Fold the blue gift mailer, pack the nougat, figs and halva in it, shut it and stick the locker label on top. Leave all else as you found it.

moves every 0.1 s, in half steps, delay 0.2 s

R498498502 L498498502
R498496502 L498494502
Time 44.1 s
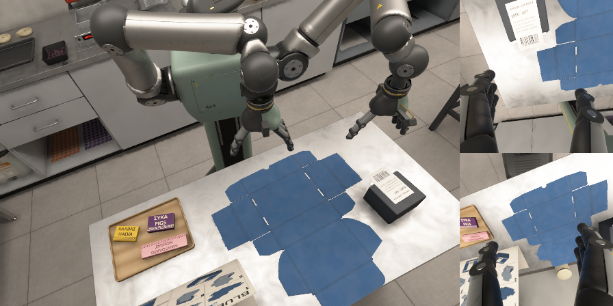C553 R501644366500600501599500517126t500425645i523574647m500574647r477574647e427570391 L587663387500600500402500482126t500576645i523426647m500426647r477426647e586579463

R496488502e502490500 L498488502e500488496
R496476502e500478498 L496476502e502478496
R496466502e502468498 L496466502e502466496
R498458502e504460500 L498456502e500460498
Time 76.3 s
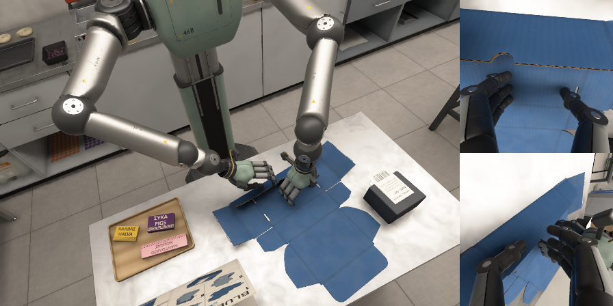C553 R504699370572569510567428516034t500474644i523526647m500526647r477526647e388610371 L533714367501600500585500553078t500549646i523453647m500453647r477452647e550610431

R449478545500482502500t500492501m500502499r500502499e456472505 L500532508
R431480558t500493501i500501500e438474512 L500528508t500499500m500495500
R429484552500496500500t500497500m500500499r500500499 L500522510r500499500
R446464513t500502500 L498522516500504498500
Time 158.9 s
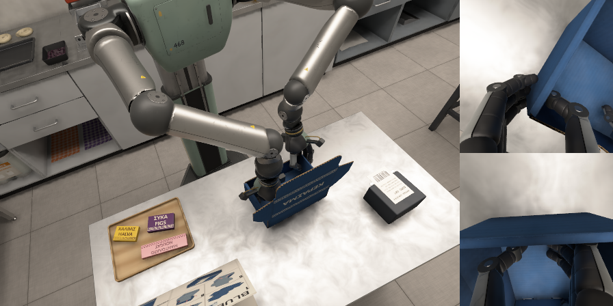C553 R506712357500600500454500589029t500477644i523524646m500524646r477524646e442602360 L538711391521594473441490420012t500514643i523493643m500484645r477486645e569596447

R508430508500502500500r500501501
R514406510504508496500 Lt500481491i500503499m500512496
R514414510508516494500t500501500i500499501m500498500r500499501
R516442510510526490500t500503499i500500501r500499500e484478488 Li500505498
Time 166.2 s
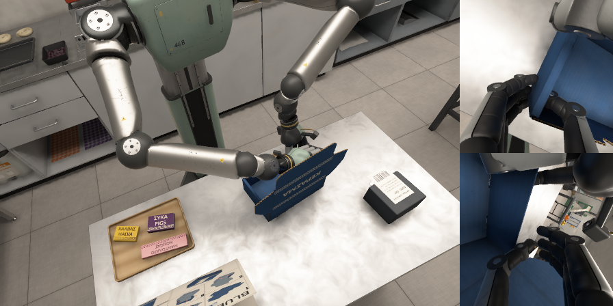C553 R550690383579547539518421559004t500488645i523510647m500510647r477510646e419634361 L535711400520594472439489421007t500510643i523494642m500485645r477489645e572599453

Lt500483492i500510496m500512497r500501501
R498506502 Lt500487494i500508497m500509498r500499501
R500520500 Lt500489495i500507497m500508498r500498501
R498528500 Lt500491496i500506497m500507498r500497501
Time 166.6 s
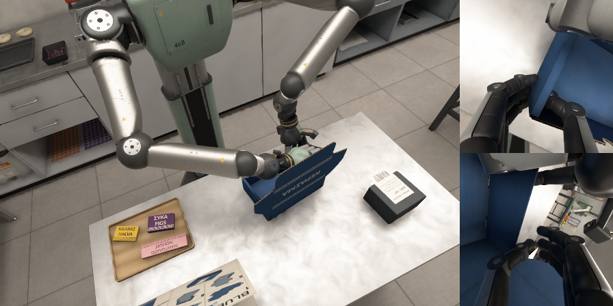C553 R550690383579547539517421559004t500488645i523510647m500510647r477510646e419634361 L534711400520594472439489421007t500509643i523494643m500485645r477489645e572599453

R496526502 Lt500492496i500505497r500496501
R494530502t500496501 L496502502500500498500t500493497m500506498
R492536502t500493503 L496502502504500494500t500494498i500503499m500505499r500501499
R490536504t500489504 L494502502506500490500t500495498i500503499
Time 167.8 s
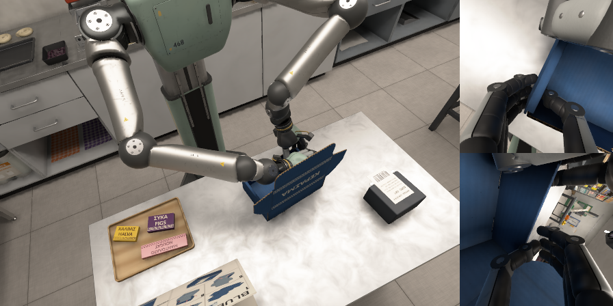C553 R549694382580546539516422560000t500497641i523510647m500512647r477510646e420636362 L534712400531593478439502421007t500510644i523493643m500485646r477488645e565600443

Rt500469509
R496532506t500468508
Rt500468507
Rt500467507
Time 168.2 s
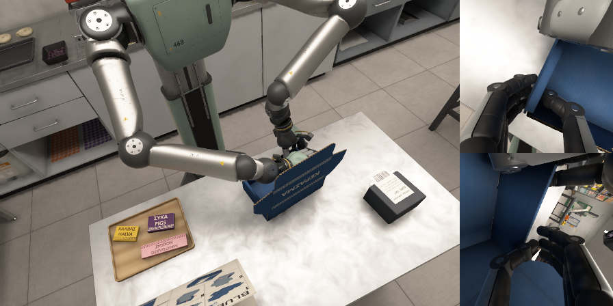C553 R549694382580547539516422560000t500495643i523510647m500511647r477510646e420636362 L534712400531593478439502421007t500510644i523493643m500485646r477488645e565600442

Rt500466507
Rt500466507
Rt500465506
Rt500465506
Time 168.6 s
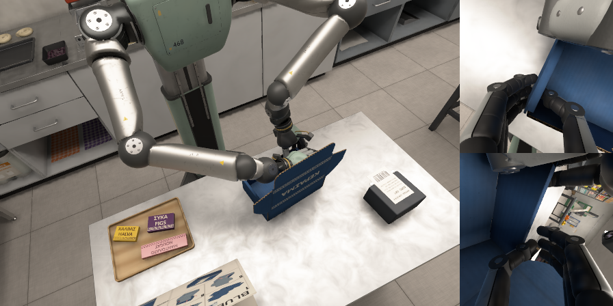C553 R549694382580547539516422560000t500492644i523510647m500510647r477510646e420636362 L534712400531593478439502421007t500510645i523493643m500485646r477488645e565600442

Lt500495498i500503499m500504499
Lt500496498r500499500
Rt500466506 Lt500498499i500501500m500502500
Lt500499500i500501500m500501500r500501500
Lt500501500i500499500m500499500r500499500
Rt500465506
Lt500501500i500499500m500499500r500498500
Lt500501500m500499500
Lr500499500
Lt500502499i500499499m500499499r500501500
Lr500502500
Rt500465506
hold
Lm500501500r500501500
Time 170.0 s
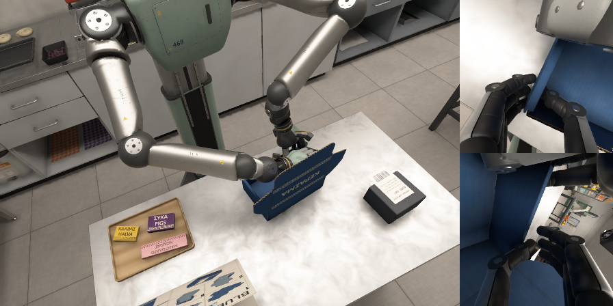C553 R549693383580546539516422560002t500490644i523510647m500510647r477510646e420636362 L534712400531593478439502421012t500512644i523491643m500483646r477487645e565600442

Li500501500m500502500
R498532500t500465505 Lt500504501i500499501m500500501r500498500
R500518502502502504500
R496498498 Lt500506501i500497501m500498500r500496500
R484476490502502502500 Lt500510501i500493502m500497500r500494501
R480472487t500475503 Li500494502m500498500r500496501
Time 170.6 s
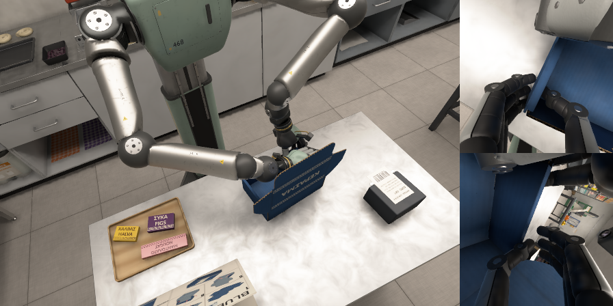C553 R549692383579547539517422560005t500487645i523510647m500510647r477510646e420636362 L534712400531593478439502421015t500515644i523490644m500483646r477487645e565600442

R484482492t500485501 Lt500511500i500491502m500495500r500493501
Rt500498500 Lt500509499i500493501m500497500r500493501
Rt500507500 Lr500493501
R498500502t500515499 Lt500502500r500496501
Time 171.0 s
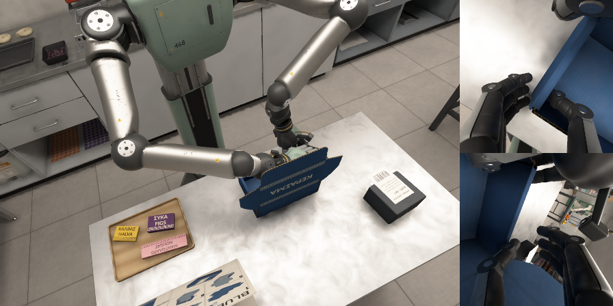C553 R547688381579548538519422559031t500461650i523510647m500510647r477510646e416634359 L534712400531593478438502421026t500524645i523484646m500480646r477483646e565600442

Rt500523496 Lt500497500i500498500r500499500
Rt500522495 Lt500495500
hold
Rt500509497 Lt500496500
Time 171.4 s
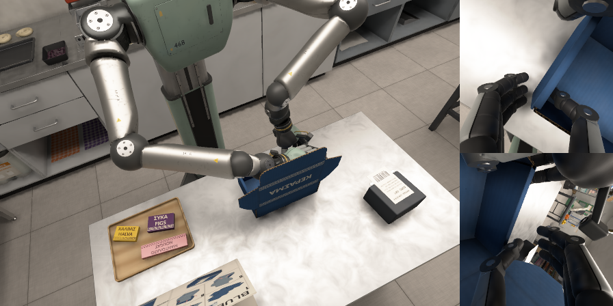C553 R547688381579547538518422559021t500472649i523510647m500510647r477510646e415634360 L534712400531593478438502421033t500529645i523478646m500478646r477477646e565600442

Rt500505499
Lt500499500i500499500m500498500r500498500
hold
hold
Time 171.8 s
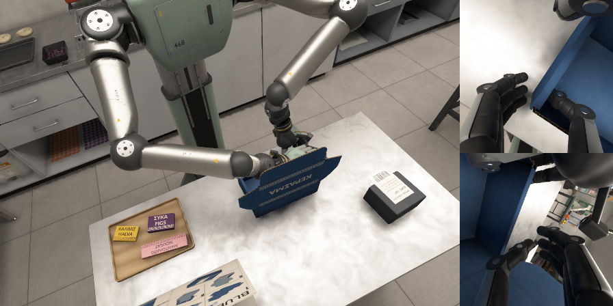C553 R547688381579547538518422559005t500488645i523510647m500510647r477510646e415634360 L534712400531593478438502421029t500524645i523477646m500478646r477477646e565600442

Lt500501501r500499501
Lr500499501
Lt500502501
hold
R482494494500504500500t500497500i500503500m500503500r500502500 L500476502t500501500
R451486481500510500500 L500434502
R429480472500514500500r500503500 L496400502
R421478472500516500500t500496500i500504500m500504500r500504500e416492488 L494390502r500500499e506422510
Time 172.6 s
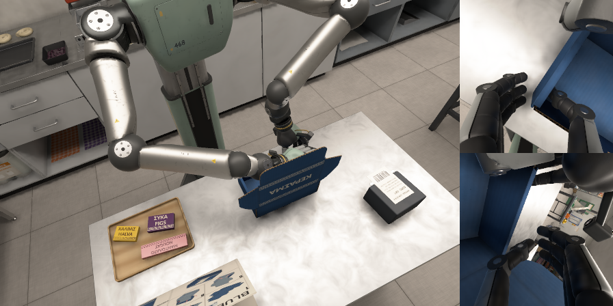C553 R544687380580548537520422559005t500488645i523511647m500511647r477511646e414634359 L534708400531593478438502421032t500526646i523477646m500476646r477476647e565599442

R425480476498516502500t500497500i500502500m500502500r500503500e422486490 L502410500500492504500i500499500e506426518
R429482478494514506500t500495500i500505500m500505500r500505500 L516446494498480514500e519456534
R436486484492512510500t500498500i500502500m500502500r500502500 L526474489497472520500m500499500
R440488490490512514500t500495500i500505500m500505500r500504500 L530488489497470522500i500499500
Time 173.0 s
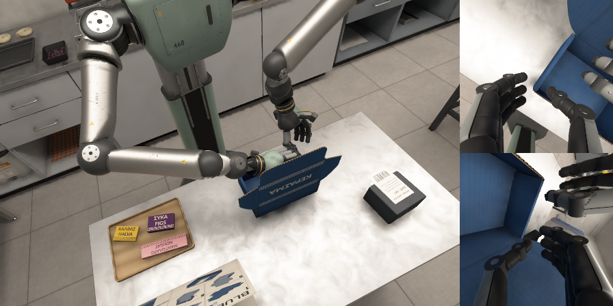C553 R528683373583549526528423557013t500484645i523514647m500514647r477515646e396632356 L534688400529593479442500419033t500526645i523476646m500476646r477476646e567583445

R440490494490508516500t500498500i500502500m500502500r500502500 L526494491495470522500t500501499r500499500
R432492492488506518500t500495500i500505500m500505500r500505500 L524494491495470522500
R424496488487500520500t500498500i500502500m500502500r500502500 L524492491495470522500i500499500m500499500
R414498484485490522500t500495500i500505500m500505500r500505500 L526492489495468522500t500501500
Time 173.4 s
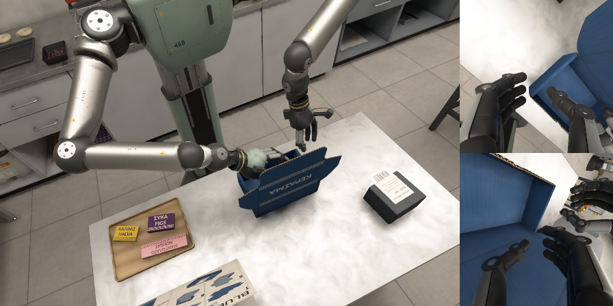C553 R515681370579559516540430560020t500480645i523518647m500518647r477518646e384627355 L540686397519596481462489408034t500526645i523475646m500475646r477475646e573582455

R409502478485482522500t500498500i500502500m500502500r500502500 L526494491497470522500t500501500i500499500m500499500r500499500
R405504474485476522500t500495500i500505500m500504500r500505500e462454497 L526494489495470522500i500499500
R401506475487472522500t500498500i500501500m500501500r500501500e464454499 L526494489495470522500t500501500i500499500m500499500r500498500
R401508475487472522500t500495500i500504500m500504500r500504500e468458501 L526494491495470522500t500501500i500499500
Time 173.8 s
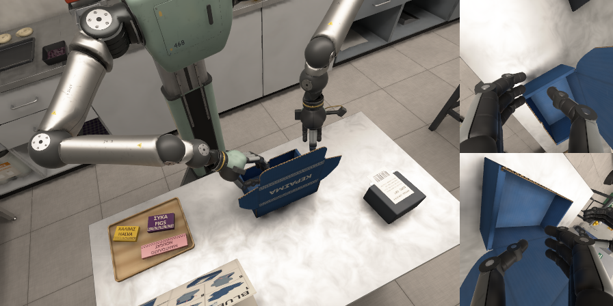C553 R496682366567573514545445571028t500477645i523522647m500522647r477522646e374619354 L546685395507598481487482403035t500527645i523475646m500474646r477475646e578584465

R401508477485472524500t500498500i500501500m500502500r500501500e470464503 L526494491495470522500t500501500i500499500m500499500
R403506477485472524500t500495500i500505500m500505500r500505500e476466503 L526494491495470522500t500501500i500499500m500499500
R401506475485470524500t500498500i500502500m500502500r500502500 L526494491495468522500t500501500i500499500m500499500
R405508476485472522500t500495500i500505500m500505500r500505500 L524494493497470522500t500501500i500499500m500499500
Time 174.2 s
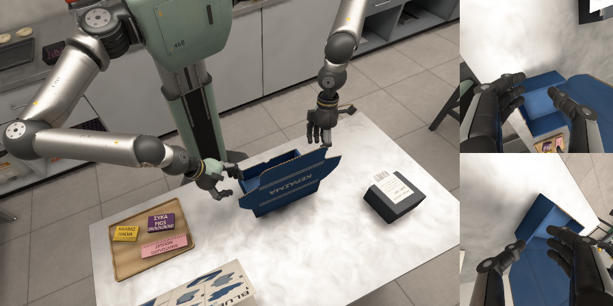C553 R474684360551584517536461585034t500473645i523525647m500525647r477525647e365610355 L551684393495597477513478403037t500528645i523474646m500474647r477473646e581587473

R403508477485472522500t500499500i500501500m500501500r500501500 L526494491495470522500t500502500i500499500m500499500r500499500
R403506477485472522500t500496500i500504500m500504500r500504500 L526494491495470522500i500499500
R401506477485472524500t500498500i500502500m500501500r500501500 L526494491495470522500i500499500m500499500
R403508477485472524500t500495500i500505500m500505500r500505500 L524492491495470522500i500499500r500499500
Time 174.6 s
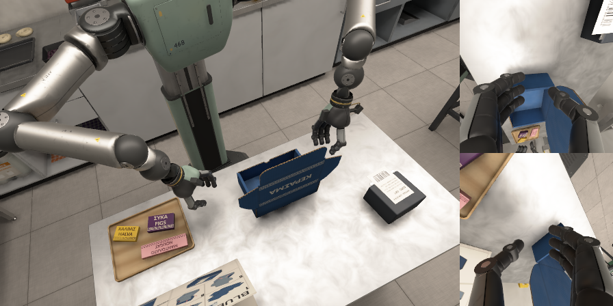C553 R453686354534593515523477595041t500470645i523529647m500529647r477529647e359604357 L557683390486595471539478410039t500529645i523473647m500473647r477473646e583590480

R401508477485472524500t500498500i500501500m500501500r500501500 L526494493495470522500t500501500i500499500m500499500r500499500
R403508477485472522500t500495500i500504500m500505500r500505500 L526494493495470522500i500499500m500499500
R405508478485472522500t500498500i500501500m500502500r500502500e480480511 L524494491495470522500t500501500i500499500m500499500r500499500
R403508479485472524500t500495500i500505500m500505500r500505500e480474511 L524494491497470522500i500499500m500499500
